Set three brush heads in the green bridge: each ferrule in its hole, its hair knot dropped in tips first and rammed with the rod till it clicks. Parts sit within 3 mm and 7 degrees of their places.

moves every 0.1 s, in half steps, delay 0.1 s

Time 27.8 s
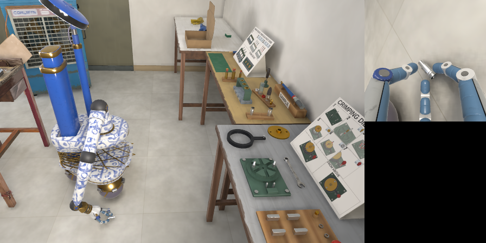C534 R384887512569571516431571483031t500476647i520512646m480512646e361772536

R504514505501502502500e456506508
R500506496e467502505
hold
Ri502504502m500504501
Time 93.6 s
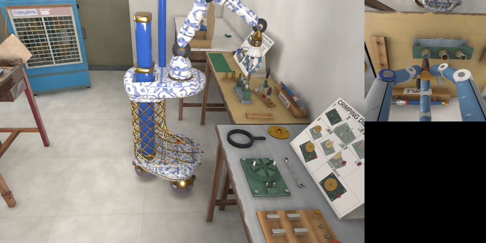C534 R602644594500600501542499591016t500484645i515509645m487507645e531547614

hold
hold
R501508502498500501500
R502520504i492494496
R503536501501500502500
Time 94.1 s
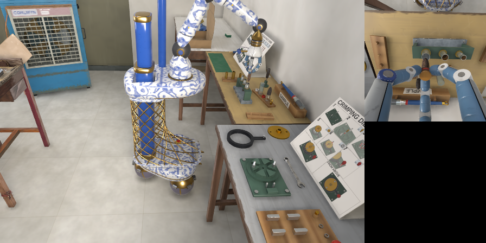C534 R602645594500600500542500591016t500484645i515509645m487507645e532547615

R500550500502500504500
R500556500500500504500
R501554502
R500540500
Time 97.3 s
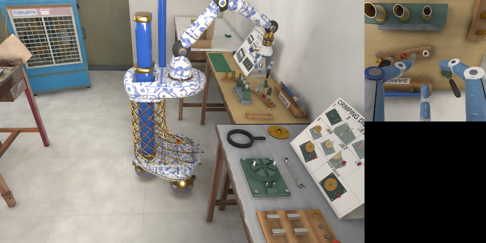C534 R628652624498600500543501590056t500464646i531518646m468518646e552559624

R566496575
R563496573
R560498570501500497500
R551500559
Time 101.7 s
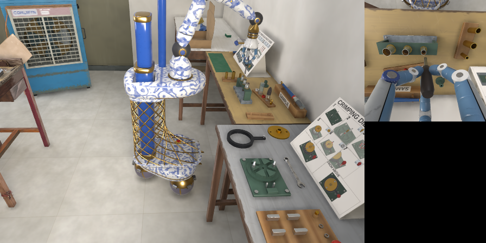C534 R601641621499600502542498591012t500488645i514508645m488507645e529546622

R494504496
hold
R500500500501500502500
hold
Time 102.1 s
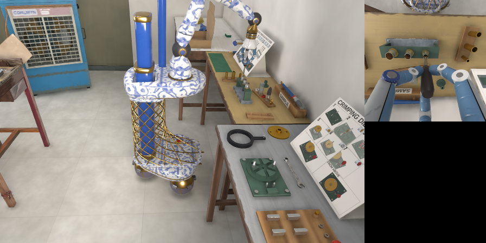C534 R600642620498600502542499591012t500488645i514508645m488507645e527545621

hold
R501510502499500503500
R501522502i470481475m529484477
R503526501501500502500
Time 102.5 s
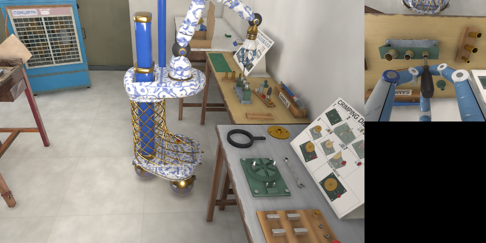C534 R600644620497600502542499591012t500488645i514508645m488507645e528546621

R500524500501500502500
R500522500
R500520500
R500520500
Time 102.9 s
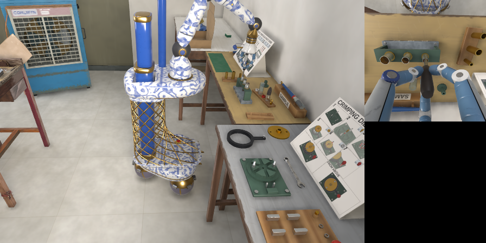C534 R600649620496600503542499591012t500488645i514508645m488507645e531547622

R500526500
R500524500i470483477m530483476
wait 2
R500510500
R500498500
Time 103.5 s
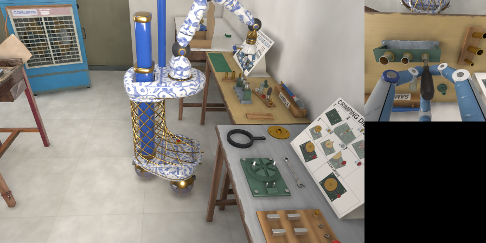C534 R600650620497600503542499591012t500488645i514508645m489506644e532547622

R500474500
R499450498
R499448483
R502464464
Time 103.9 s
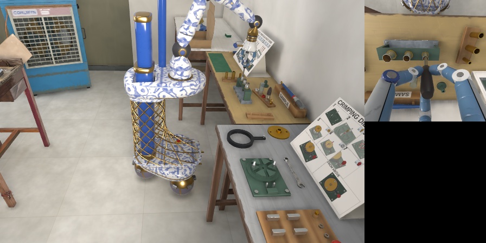C534 R600644620496600502542499591012t500488645i514508645m489506645e529546621

R506486446
R507504439
R505524455
R502538478
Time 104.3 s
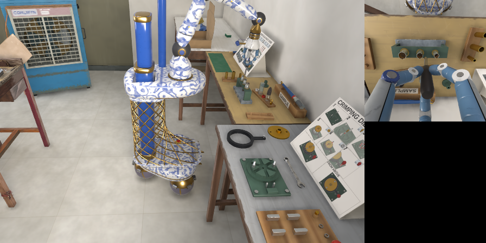C534 R601640610496600503542499591012t500488645i514508645m489506645e529546619

R500536494
R499528498
R500522500
R500520500
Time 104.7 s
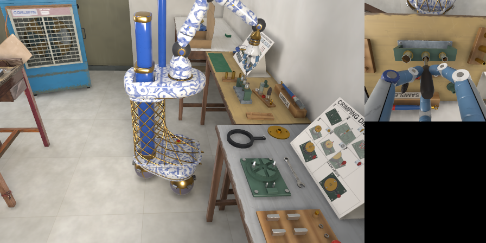C534 R601647607496600503542499591012t500488645i514508645m489506645e533547618

R500520500
R500524500
R500524500
hold
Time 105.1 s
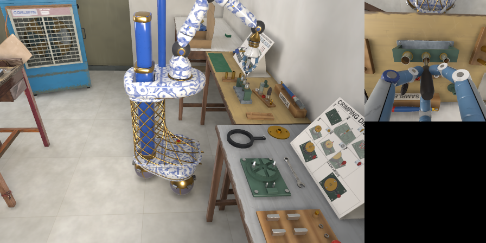C534 R601649607497600503542499591012t500488645i514508645m489506644e534548618

hold
R498512501
R498498501
R500474500
R501448497
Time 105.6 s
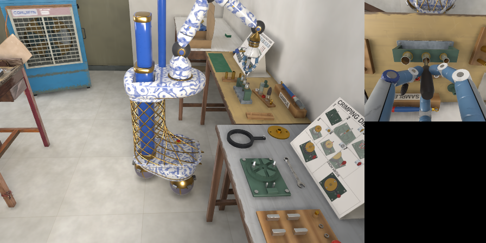C534 R601649607496600503542499591012t500488645i514508645m489506644e533548618

R499448483
R501466465
R506486448
R507502439
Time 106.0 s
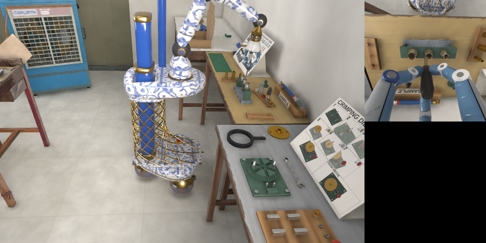C534 R601640603496600503542499591012t500487646i514508645m489506644e530547617

R503522455
R502538478
R500538494
R499528498
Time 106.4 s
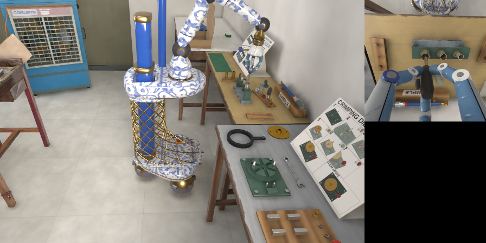C534 R602644593496600503542499591012t500487646i514508645m489506644e534548614

R500522500
R501520502
R501520502e509506507
R498524501
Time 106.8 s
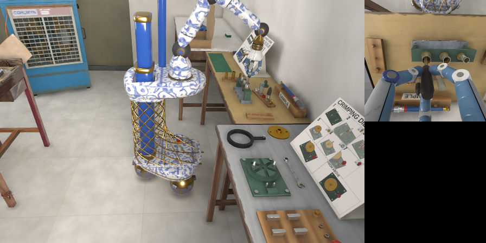C534 R602649593496600503542499591012t500488645i514508645m489506644e536549614

R500522500
R500522500
hold
hold
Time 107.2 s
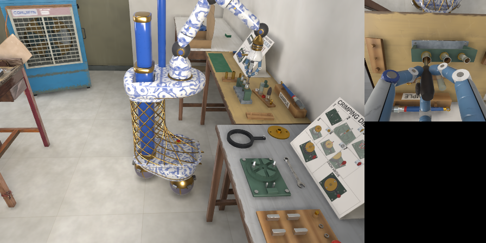C534 R602650593497600503542499591011t500488645i514508645m489506644e537549615

R500510500
R500496500
R501474502
R502454506
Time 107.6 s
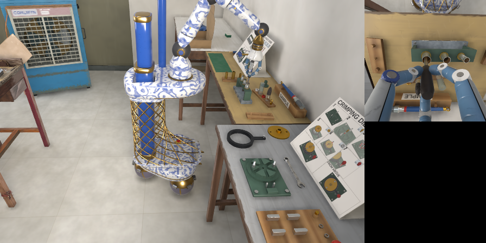C534 R602649593496600503542499591012t500487646i514508645m489506644e536550615

R517462519
R536484539
R553504560500500500500
R562516572
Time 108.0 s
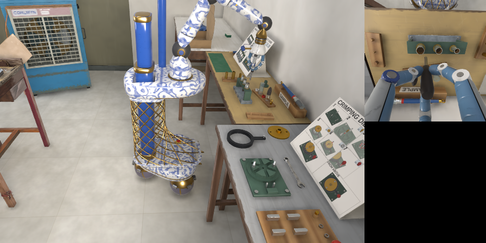C534 R608642599496600502542499591012t500487646i514508645m489506644e536549616

R569522577501502497500
R570526579
R569528577
R569528577501500497500
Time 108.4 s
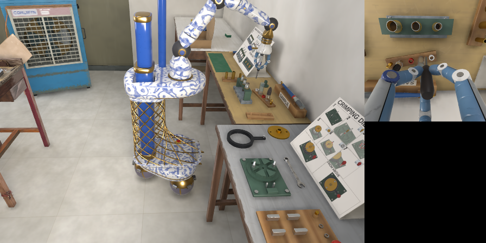C534 R622647616496600503543499590012t500487646i514508645m489506644e547556621

R569528577
R568528576502502495500
R567530578
R566530576
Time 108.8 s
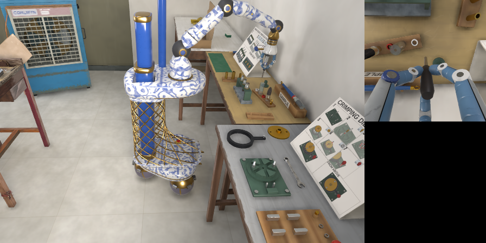C534 R638654633497600503544498590012t500487646i514508645m489506644e560567627

R557528565
R545526551
R527524528
R510522509
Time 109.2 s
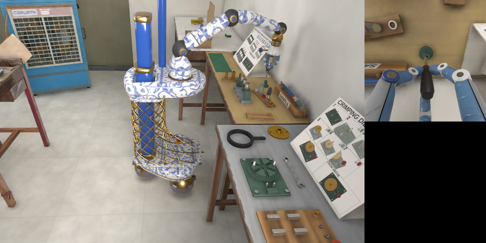C534 R649660646497600504544498590012t500487646i514508645m489506644e570581634

R502512499
R500504500
R500500500
hold
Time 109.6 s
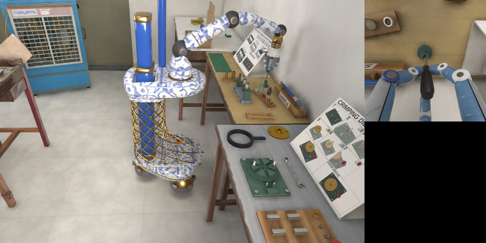C534 R650662647498600504544497590012t500487646i514508645m489506644e572583634

hold
hold
R500508500498500501500
R503514501496500502500
R503514501496500502500
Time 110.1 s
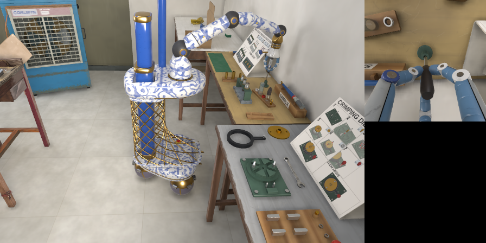C534 R650663646498600503544498590012t500487646i514508645m489506644e572584634

R500510500
R499508498
R500508500
hold
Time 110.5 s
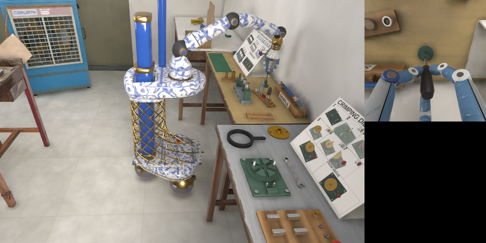C534 R650666646497600502544500590012t500487646i514508645m489506644e573586635

hold
hold
hold
R500514500
R500528500
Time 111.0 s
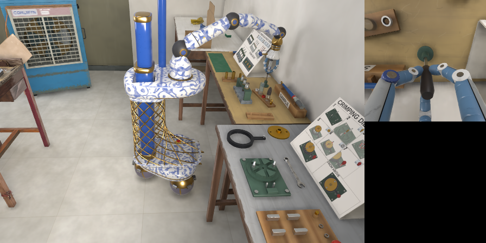C534 R650666647497600502544500590012t500487646i514508645m489506644e573586635

R500530500
R499524498
R499516498
hold
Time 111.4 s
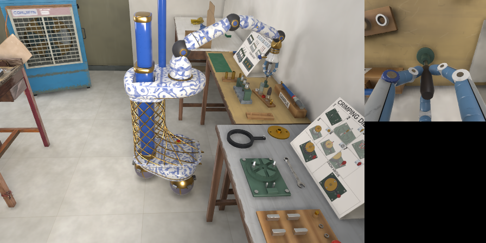C534 R650672647497600502544500590012t500487646i514508645m489506644e574588635

hold
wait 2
R500498500t500519489i476486484m523487484
R500496500t500507497i491495496m508495496
R500496500t500499500i500501500m499500500
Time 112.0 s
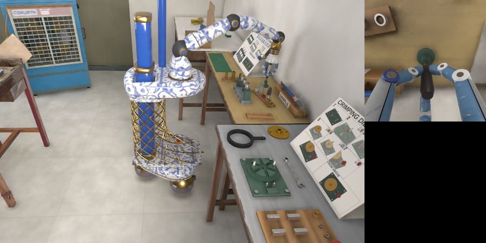C534 R650673646497600502544500590012t500487646i515508645m489506644e574588635

R500496500t500499500i501501500
Rt500499499i501501499m499501499
R500496500t500498499i501501499m499501499
R498488501t500493500i504502500m495503500
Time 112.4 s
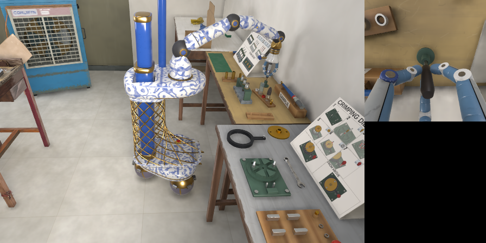C534 R650672647497600502544500590017t500485646i517509646m487507645e574588635

R498476501t500487501i510506501m489507502
R500454500t500488501m489507502
R497432499t500492500
R482430499i502501501
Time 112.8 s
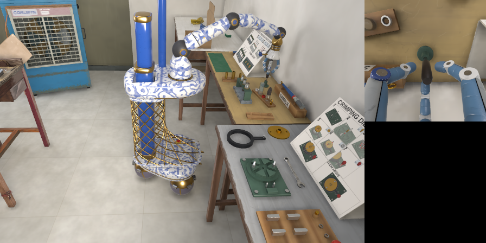C534 R650664647498600502544499590040t500472647i525514646m477514646e573586635

R464440498m498501500e463446505
R437450494
R413458493
R407466491
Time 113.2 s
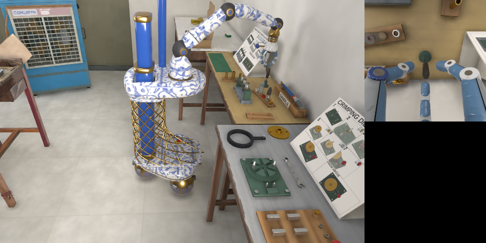C534 R640652646498600502544499590045t500470646i527515647m474515646e564573635

R415472494
R440482497
R464490498
R484496498
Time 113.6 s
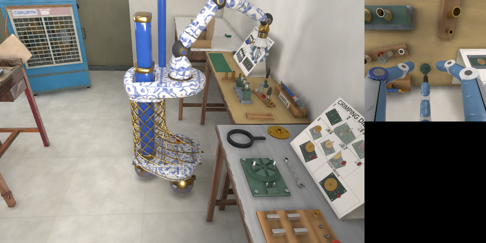C534 R624647645498600502544499590045t500470646i527515647m474515646e549558633

hold
hold
R500500500
hold
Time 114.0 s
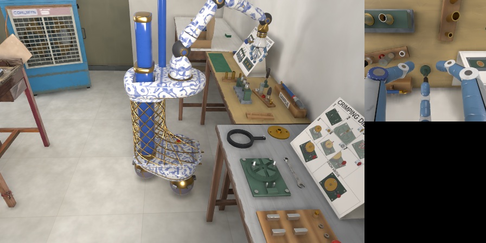C534 R622647645498600502544500590045t500470646i527515647m474515646e548557633

hold
hold
hold
hold
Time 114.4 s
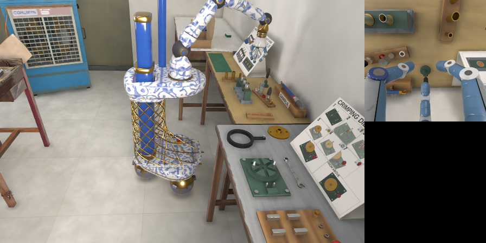C534 R622647645497600502544500590045t500470646i527515647m474515646e548557633

hold
hold
hold
hold
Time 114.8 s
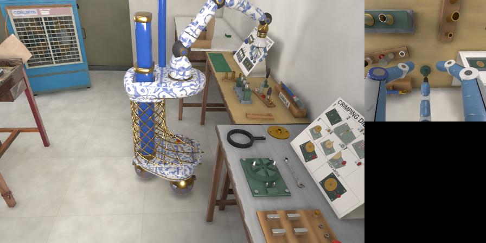C534 R622647645497600502544500590045t500470646i527515647m474515646e548557633

done
